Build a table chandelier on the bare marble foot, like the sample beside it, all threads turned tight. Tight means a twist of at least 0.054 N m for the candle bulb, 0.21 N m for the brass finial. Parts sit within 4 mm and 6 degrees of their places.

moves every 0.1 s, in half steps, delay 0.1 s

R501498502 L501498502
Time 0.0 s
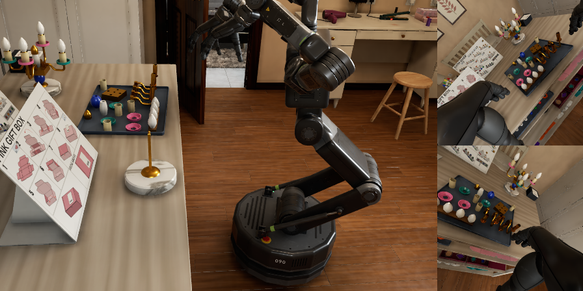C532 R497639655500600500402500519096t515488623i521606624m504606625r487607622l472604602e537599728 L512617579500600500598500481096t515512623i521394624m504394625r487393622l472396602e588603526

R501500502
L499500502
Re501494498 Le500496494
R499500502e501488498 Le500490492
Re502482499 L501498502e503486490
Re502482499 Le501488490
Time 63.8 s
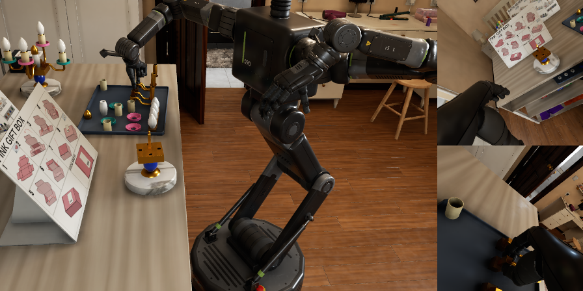C532 R423682664505600501506499600007t514535624i523557626m506556625r490541558l479540553e466603692 L550617484499600500597501522096t515512623i521394624m504394625r487393622l472396602e650585496

R491468489500496500500r499501498l500501499
R477464474500488500500
R459458453500478500500
R443450435501468498500i498487495r500502499l500501499
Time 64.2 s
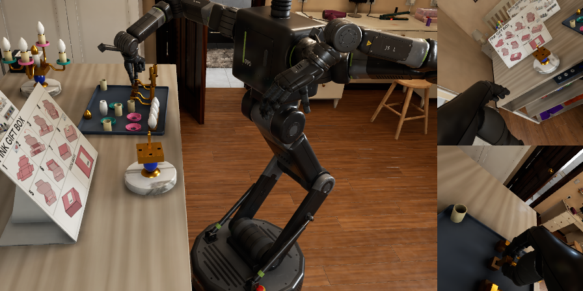C532 R419675660505600501498499600007t514535624i523557626m506556625r490542556l478541552e464602690 L550617484499600500597501522096t515512623i521394624m504394625r487393622l472396602e650585496

R435446422501462498500
R436448420500460500500
R438450419500460500500
R442452420500458500500
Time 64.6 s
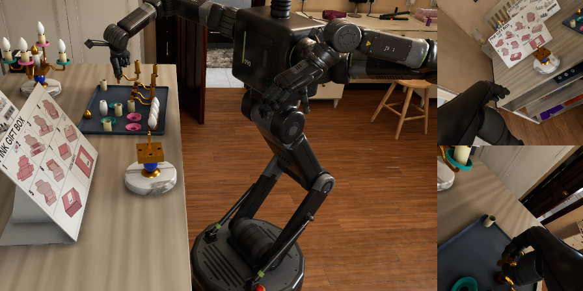C532 R407665645505600503472499596007t514535624i524557626m506556625r490543556l478542551e456598680 L550617484499600500597501522096t515512623i521394624m504394625r487393622l472396602e650585496

R445452419500458500500
R450454422500458500500
R452454421500458500500
R458456423500458500500
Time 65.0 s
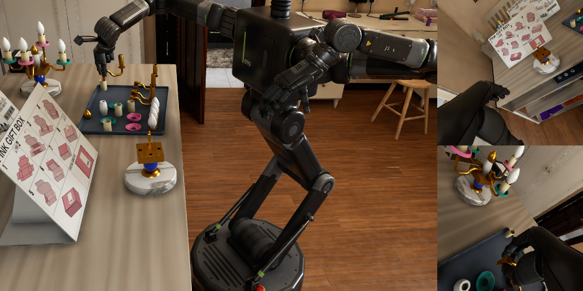C532 R397656629505600504446499584007t514535624i524557626m506556625r490543556l478542551e450594671 L550617484499600500597501522096t515512623i521394624m504394625r487393622l472396602e650585496

R460458422499458502500
R466460426498460499500e487474462
R470460425498460499500
R474460426500460500500
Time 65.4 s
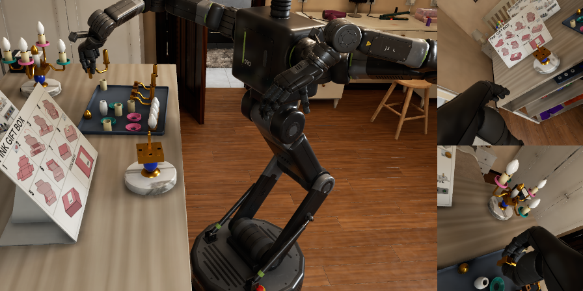C532 R389648614504600505424500565007t514535624i524557626m506556625r490543556l478542551e447589663 L550617484499600500597501522096t515512623i521394624m504394625r487393622l472396602e650585496

R478462427499458502500
R480462426500458500500
R485464430500458500500
R490464429500458500500t505521492
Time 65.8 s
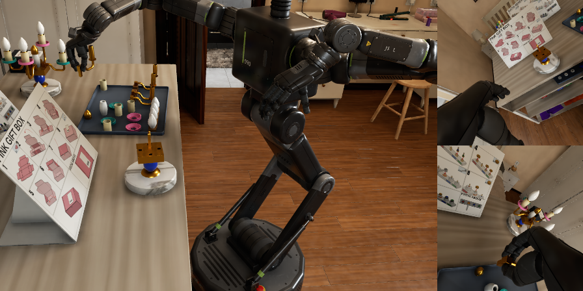C532 R386640599502600506409500541007t514535624i524557626m506556625r490543556l478542551e445586656 L550617483500600500597501522096t515512623i521394624m504394625r487393622l472396602e650585496

R493464432499460502500
R496464429500460500500
R500466430500458500500e498482474
R504468432498458499500
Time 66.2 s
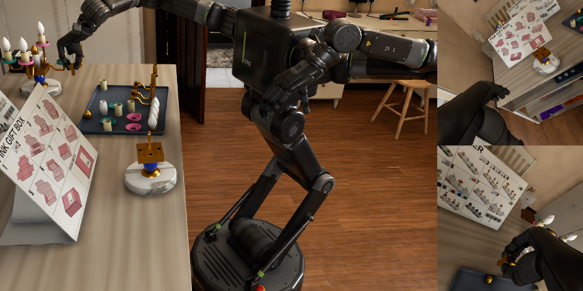C532 R385634585501600507401500513007t515535624i524557626m506556625r490543556l478542551e444584650 L550617483500600500597501522096t515512623i521394624m504394625r487393622l472396602e650585496

R509468435498460499500
R513470435500460500500
R517472436500458500500
R521472435500458500500
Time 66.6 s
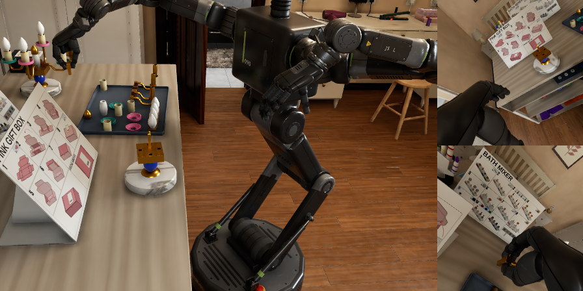C532 R387628572499600506401500485007t515535624i524557626m506556625r490543556l478542551e444582646 L550617483500600500597501522096t515512623i521394624m504394625r487393622l472396602e650585496

R523474438500460500500e502488482
R527474437498458499500
R531474439498458499500
R535476440499458502500
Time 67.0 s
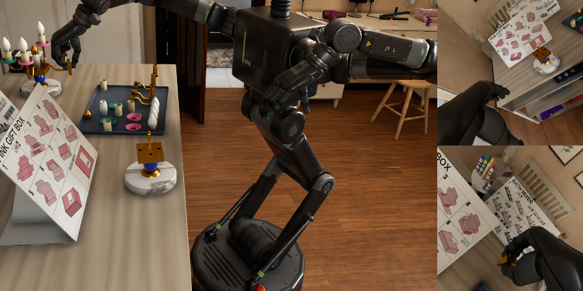C532 R392623559498600505410500457007t515535624i524557626m506556625r490543556l478542551e444580642 L550617483500600500597501522096t515512623i521394624m504394625r487393622l472396602e650585496

R538478441499460502500
R545482441500460500500
R548482442500458500500e499496477
R550484443500458500500e501494477
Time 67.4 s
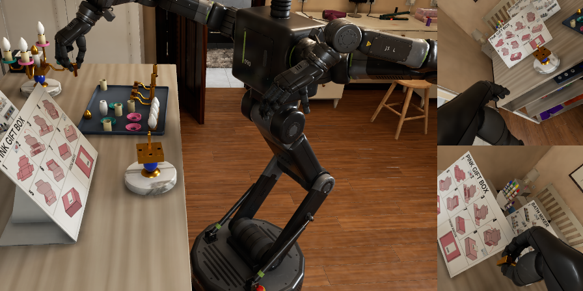C532 R401619547495600505425500434007t515535624i524557626m506556625r490543556l478542551e444580637 L550617483499600500597501522096t515512623i521394624m504394625r487393622l472396602e650585496

R554486444498458499500e500496475
R558490445498460499500
R562492447500460500500
R566496446500460500500
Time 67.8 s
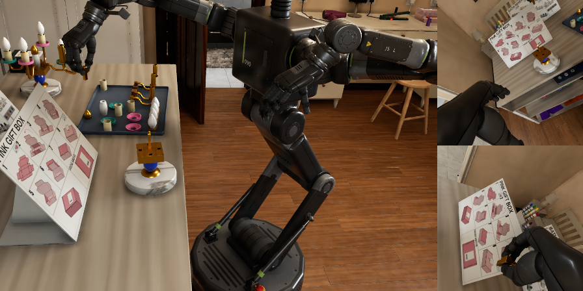C532 R412617536494600503447499415007t515535624i524557626m506556625r490543556l478542551e443580632 L550617483499600500597501522096t515512623i521394624m504394625r487393622l472396602e650585496

R571498445500458500500
R572504448500458500500e501504466
R578512450500458500500e501506466
R582518449498460499500e500512462
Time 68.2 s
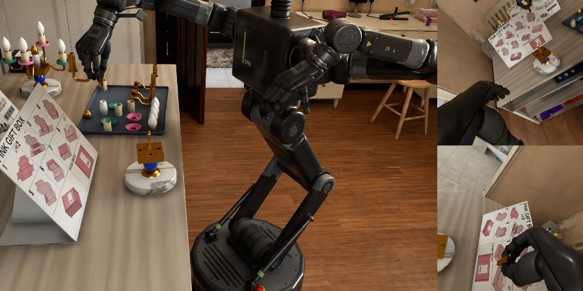C532 R427618525493600502473500404007t515535624i524557626m506556625r490543556l478542551e443581625 L550617483499600500597501522096t515512623i521394624m504394625r487393622l472396602e650585496

R586532450499460497500e500518462
R585544452500460500500e499528458
R579562459500464500500e498536461
R568580466498470499500e497544465
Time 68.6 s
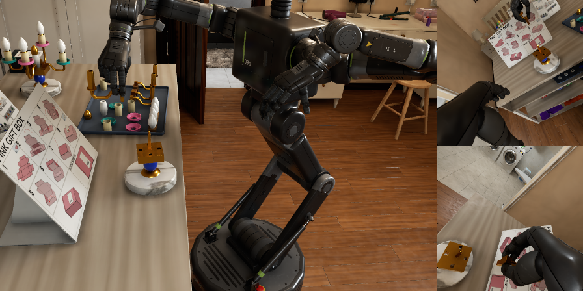C532 R444627515493600500500500400007t515535624i524557626m506556625r490543556l478542551e443586617 L550617483499600500597501522096t515512623i521394624m504394625r487393622l472396602e650585496

R549596478498478499500e496544480
R529602489500486500500
R511592497500494500500
R504570501
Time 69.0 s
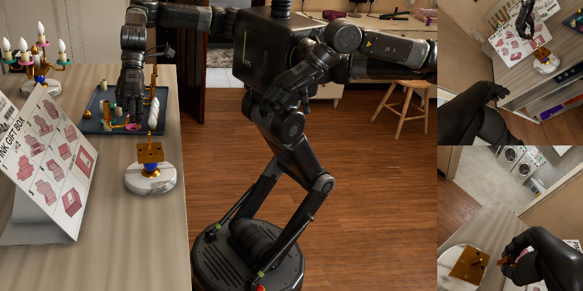C532 R452646511493600499511500401007t515535624i524557626m506556625r490543556l478542551e443596613 L550617483499600500597501522096t515512623i521394624m504394625r487393622l472396602e650585496

R499544502
R499520502
hold
hold
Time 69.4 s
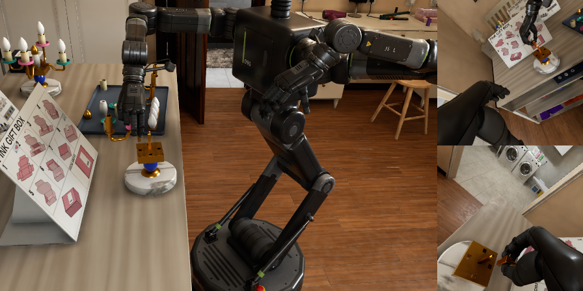C532 R452652511494600499511499401007t515535624i524557626m506556625r490543556l478542551e442599613 L550617483499600500597501522096t515512623i521394624m504394625r487393622l472396602e650585496

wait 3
R499496504
R498496506
hold
hold
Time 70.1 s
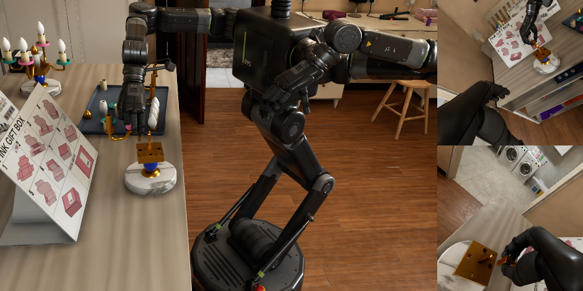C532 R452652512494600499511499401007t515535624i524557626m506556625r490543556l478542551e442599614 L550617483499600500597501522096t515512623i521394624m504394625r487393622l472396602e650585496

hold
R497510501501500498500
R497522501499502496500
R497532501501502492500
R497530503501502492500
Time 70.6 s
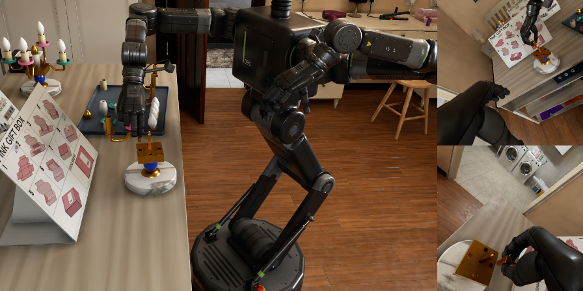C532 R452655512496600499511499401007t515535624i524557626m506556625r490543556l478542551e442601614 L550617483499600500597501522096t515512623i521394624m504394625r487393622l472396602e650585496

R499524504
R499518502
R499510502
hold
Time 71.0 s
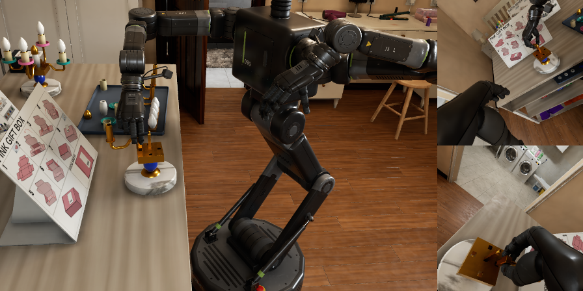C532 R451659512499600499510499400007t515535624i524557626m506556625r490543556l478542551e442604614 L550617483499600500597501522096t515512623i521394624m504394625r487393622l472396602e650585496

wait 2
R499498502
R501498503501504503500
R501502503
R501506503
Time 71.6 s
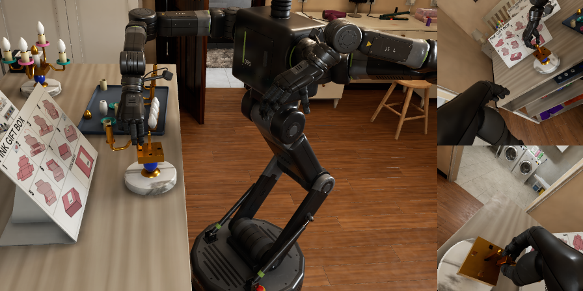C532 R452660512498600500509500400007t515535624i524557626m506556625r490543556l478542551e442604614 L550617483499600500597501522096t515512623i521394624m504394625r487393622l472396602e650585496

R497510501
R497510501e501496498
R499510502e501498498
R499510502500502500500
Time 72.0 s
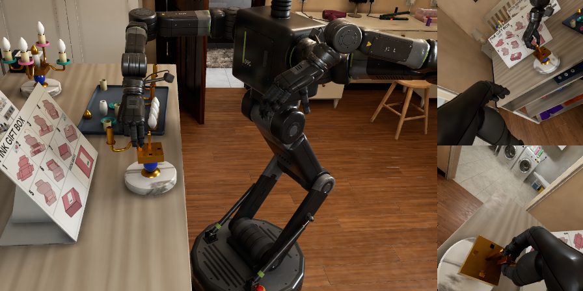C532 R452662512498600500508500400007t515535624i524557626m506556625r490543556l478542551e442604613 L550617483499600500597501522096t515512623i521394624m504394625r487393622l472396602e650585496

R499510502
R499512502500502500500
R499510502500502500500
R501510504500504500500
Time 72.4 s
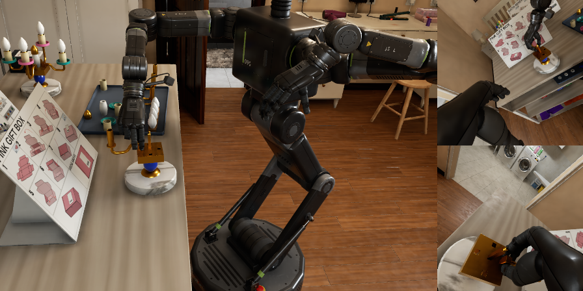C532 R452664512498600500507500400007t515535624i524557626m506556625r490543556l478542551e442605613 L550617483499600500597501522096t515512623i521394624m504394625r487393622l472396602e650585496

R499508504
R499504502
hold
R499498502
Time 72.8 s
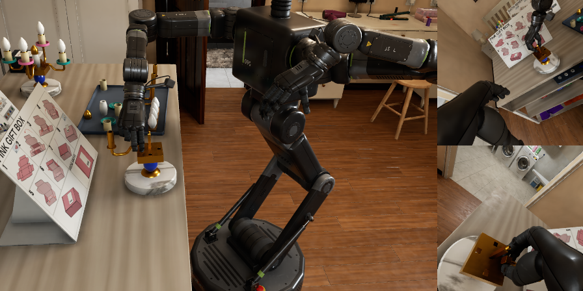C532 R452665512498600500505500400007t515535624i524557626m506556625r490543556l478542551e442605613 L550617483499600500597501522096t515512623i521394624m504394625r487393622l472396602e650585496

hold
hold
hold
hold
hold
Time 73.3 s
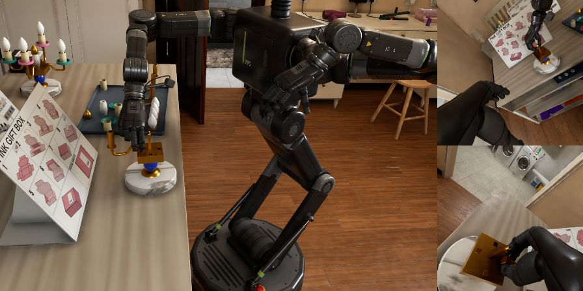C532 R452665512498600500505500400007t515535624i524557626m506556625r490543556l478542551e442605613 L550617483499600500597501522096t515512623i521394624m504394625r487393622l472396602e650585496

Rt502511497i499493498m500496498
Rt499500500i500499500m500499500
Rt500499500i500501500m500501500
Rt500499500i499502500m500502500
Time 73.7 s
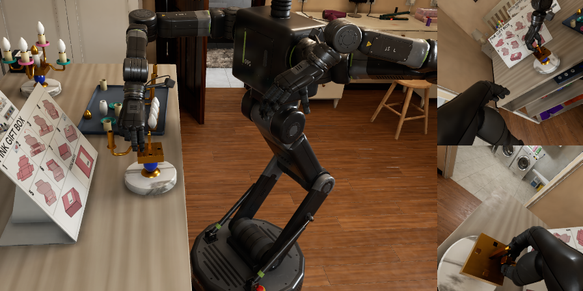C532 R452665512498600500505500400009t514533625i525557626m507557625r490543556l478542551e442605613 L550617483499600500597501522096t515512623i521394624m504394625r487393622l472396602e650585496

Rt501499500i500503500
Rt501498500i500503500m500503500
Rt501494499i500510499m500506500r500498504l501498502
Rt500495499i499509499m500506500l501497503
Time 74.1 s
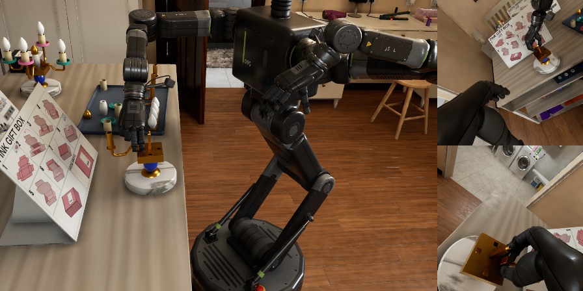C532 R452665512498600500505500400014t515531625i524560626m507560625r490543556l478542551e442605613 L550617483499600500597501522096t515512623i521394624m504394625r487393622l472396602e650585496

Rt500498499i499505499r500498507l500499504
Ri500499500l500499503
Rt500501500
Rr500500502l500500502
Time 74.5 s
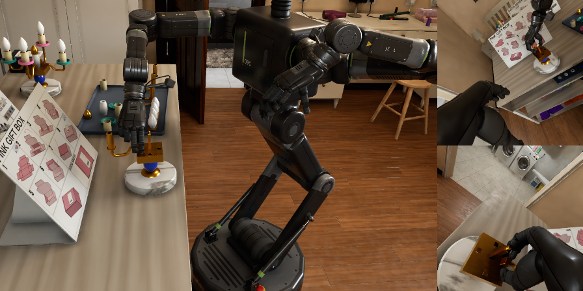C532 R452665512498600500505500400023t515528624i524566625m507565625r490541563l478539555e442605613 L550617483499600500597501522096t515512623i521394624m504394625r487393622l472396602e650585496

Rr500500502l501500502
Rr500500502
R499492502r500500502l501500502
R499480502
R495470509500504500500
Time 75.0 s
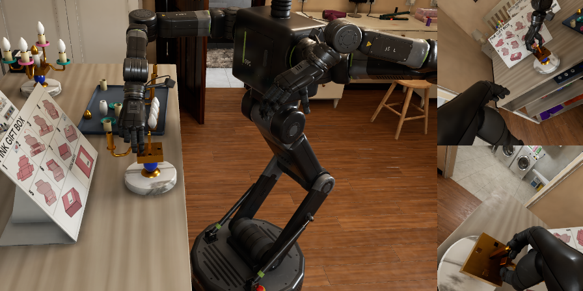C532 R452665512498600500505500400022t515528624i524565625m507565625r490541566l479539558e442605613 L550617483499600500597501522096t515512623i521394624m504394625r487393622l472396602e650585496

R487464519500512500500l500500501
R479464533500522500500
R470468545500532500500
R465478556501538498500
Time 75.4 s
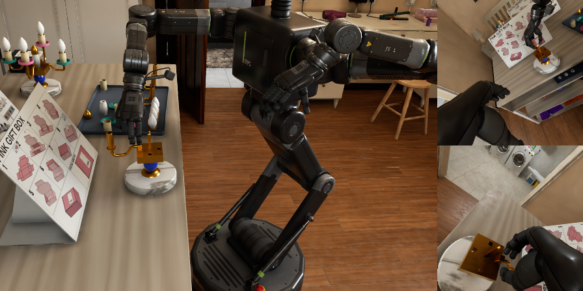C532 R449658516498600500495500400022t515528624i524565625m507565625r490541566l479539559e441600619 L550617483499600500597501522096t515512623i521394624m504394625r487393622l472396602e650585496

R464486558501540498500
R464490558500540500500e496482549
R466492558500542500500e499480548
R468494559500542500500
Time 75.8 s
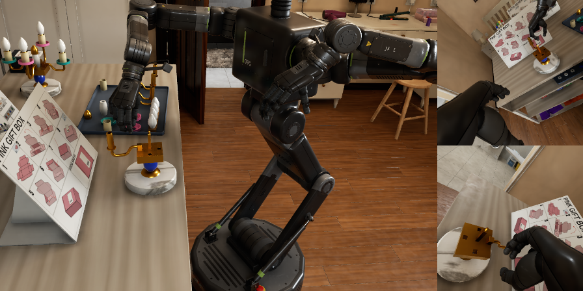C532 R442655528498600501468500405022t515528624i524565625m507565625r490541566l479539559e440597630 L550617483499600500597501522096t515512623i521394624m504394625r487393622l472396602e650585496

R470498558500542500500
R470498560500540500500
R470500560501540498500
R470500560501542498500
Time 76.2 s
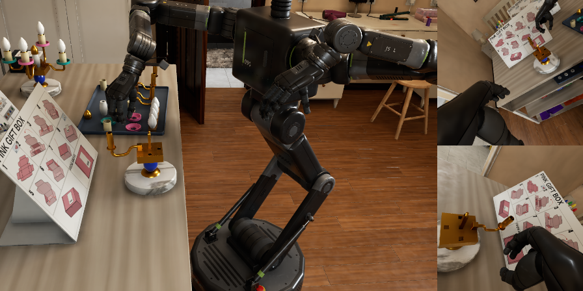C532 R436655539498600501443500418022t515528624i524565625m507565625r490541566l479539559e440596638 L550617483499600500597501522096t515512623i521394624m504394625r487393622l472396602e650585496

R472500558500542500500
R474500559500542500500
R476502560502540501500e505492531
R476504560502540501500
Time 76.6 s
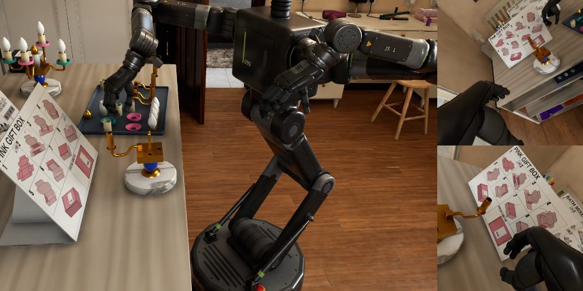C532 R431655551499600501421500438022t515528624i524565625m507565625r490541566l479539559e441597645 L550617483499600500597501522096t515512623i521394624m504394625r487393622l472396602e650585496

R476504560500540500500
R480506561501542498500
R480504561501542498500
R480504561500542500500
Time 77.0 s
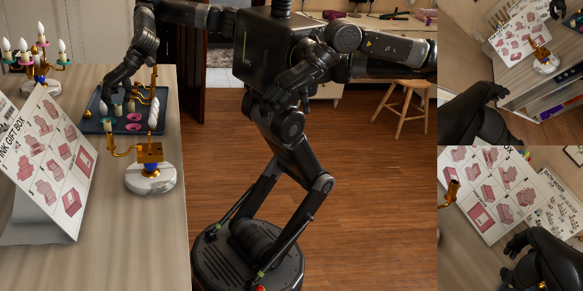C532 R427656563500600501407500463022t515528624i524565625m507565625r490541566l479539559e442597651 L550617483499600500597501522096t515512623i521394624m504394625r487393622l472396602e650585496

R483504560500540500500
R484506560502540501500
R484506560502540501500e506500519
R484508562500542500500e508496521
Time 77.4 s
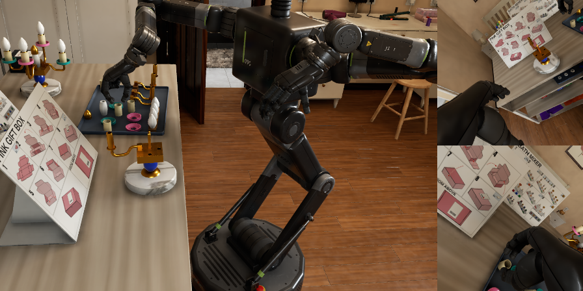C532 R424657575500600501400500490022t515528624i524565625m507565625r490541566l479539559e444598656 L550617483499600500597501522096t515512623i521394624m504394625r487393622l472396602e650585496

R486508561500542500500e507500523
R488508561501542498500
R490508562501540498500
R490508562500540500500
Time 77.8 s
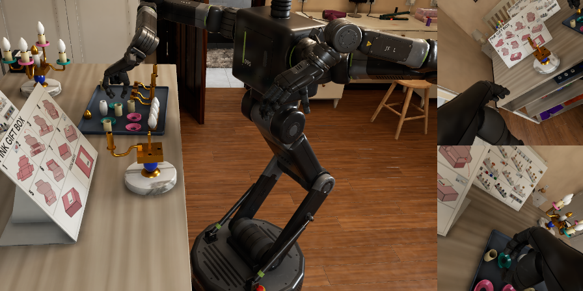C532 R422659587500600501402500519022t515528624i524565625m507565625r490541566l479539559e445599661 L550617483499600500597501522096t515512623i521394624m504394625r487393622l472396602e650585496

R490508562500542500500
R492510563502542501500
R492510563502542501500
R495510561500540500500
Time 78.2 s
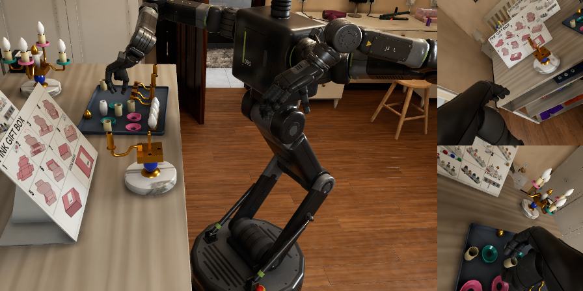C532 R420660600500600500411500546022t515528624i524565625m507565625r490541566l479539559e447601666 L550617483499600500597501522096t515512623i521394624m504394625r487393622l472396602e650585496

R495510561500540500500e512502527
R498510563501540498500e513500525
R498510563501542498500
R500512563500542500500
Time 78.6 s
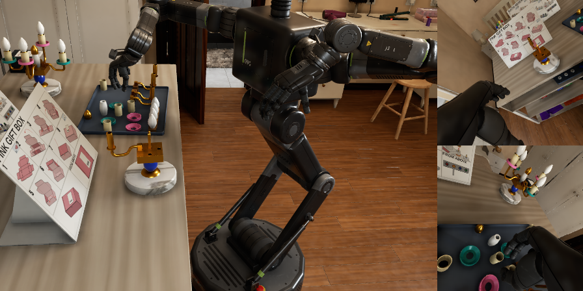C532 R420662612500600500428500569022t515528624i524565625m507565625r490541566l479539559e450601672 L550617484499600500597501522096t515512623i521394624m504394625r487393622l472396602e650585496

R500514563502542501500
R500512565502542501500
R502512564500540500500
R504514564500540500500
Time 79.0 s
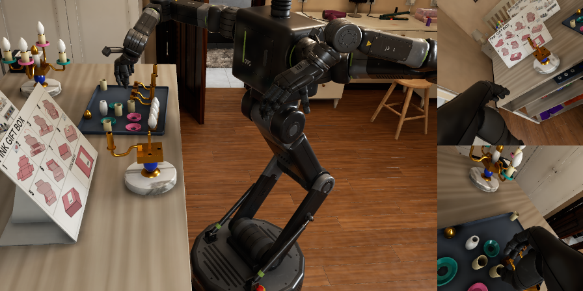C532 R420665625500600500450500587022t515528624i524565625m507565625r490541566l479539559e454603678 L550617484499600500597501522096t515512623i521394624m504394625r487393622l472396602e650585496

R505516563500540500500
R505516563500542500500
R507518563501542498500
R508518564501540498500
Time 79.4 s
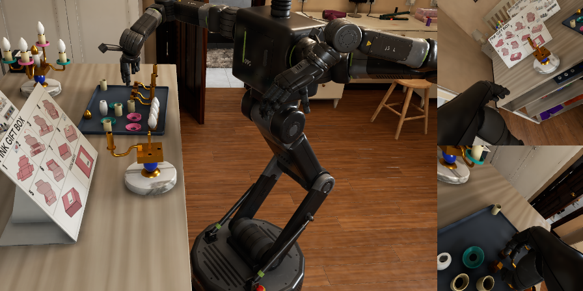C532 R421668638500600499477501597022t515528624i524565625m507565625r490541566l479539559e458605684 L550617484499600500597501522096t515512623i521394624m504394625r487393622l472396602e650585496

R509520562502538501500
R508522553502532501500
R505524537500524500500
R503520522500516500500
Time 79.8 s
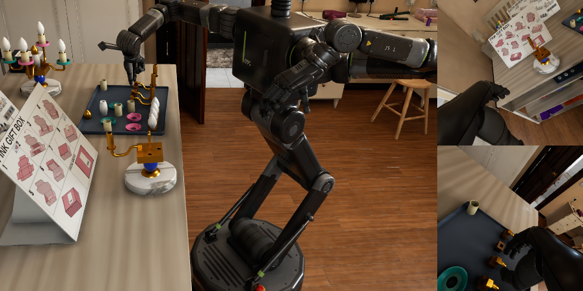C532 R423672650500600500501500600022t515528624i524565625m507565625r490541566l479539559e462606688 L550617484499600500597501522096t515512623i521394624m504394625r487393622l472396602e650585496

hold
hold
hold
hold
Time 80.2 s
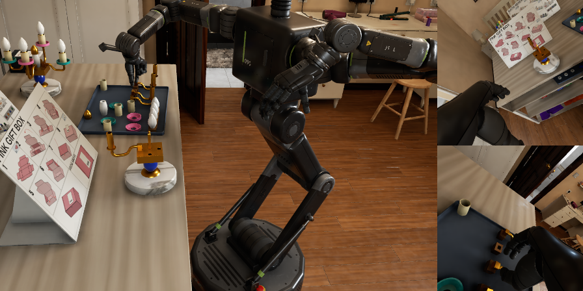C532 R424674652500600500506500600022t515528624i524565625m507565625r490541566l479539559e462606689 L550617484499600500597501522096t515512623i521394624m504394625r487393622l472396602e650585496

hold
R499500497
R497500495
hold
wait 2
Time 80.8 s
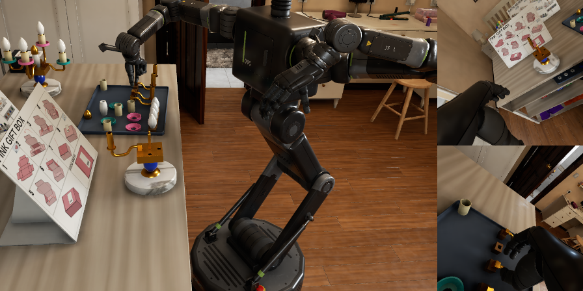C532 R423675651500600500506500600022t515528624i524565625m507565625r490541566l479539559e462606688 L550617484499600500597501522096t515512623i521394624m504394625r487393622l472396602e650585496

R502518501
R501534503
R501548503
R498550499e489504488
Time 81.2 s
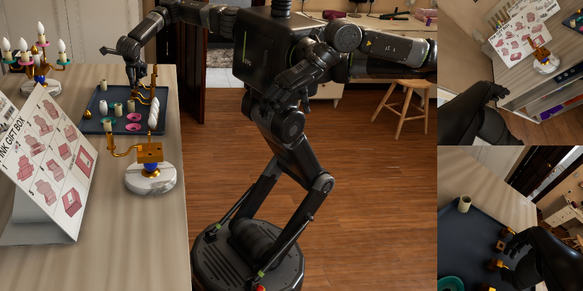C532 R424680652500600500506500600022t515528624i524565625m507565625r490541566l479539559e461607688 L551617484499600500597501522096t515512623i521394624m504394625r487393622l472396602e650585496

R499544497
R499530497
hold
R500504500
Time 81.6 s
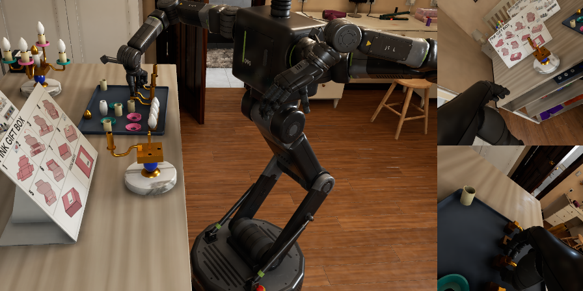C532 R424687652500600500506500600022t515528624i524565625m507565625r490541566l479539559e460608686 L550617484499600500597501522096t515512623i521394624m504394625r487393622l472396602e650585496

hold
hold
Rt500503500i500495500m500496500
hold
Rt500503500i500495500m500496500
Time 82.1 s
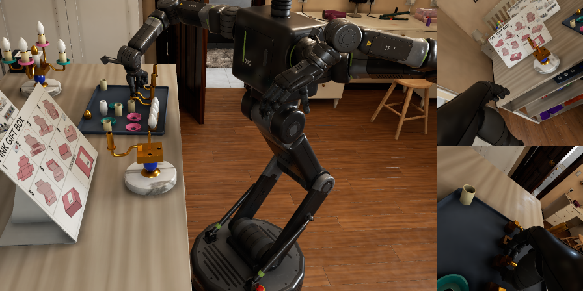C532 R424687652500600500506500600017t515530624i524562626m507562625r490541566l479539559e460608686 L550617484499600500597501522096t515512623i521394624m504394625r487393622l472396602e650585496

Rt500503500i500494500m500495500
hold
Rt500503500i499500499m500495500
Rt500499500i499501499m500495500
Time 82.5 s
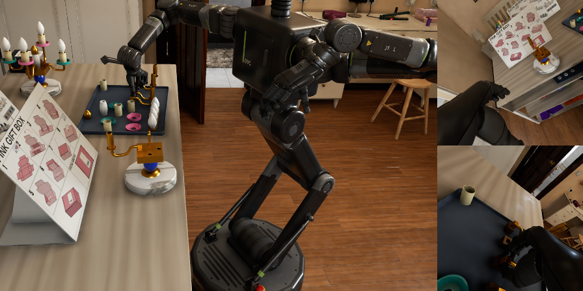C532 R424687652500600500506500600011t515532624i524559626m507557625r490541566l479539559e460608686 L551617484499600500597501522096t515512623i521394624m504394625r487393622l472396602e650585496

Rm500495500
Rt500505499i500496500m499498499
Rt501514496i499491498m499495496r500500497l500501498
Rt502523492i498488496m499491494l501500497
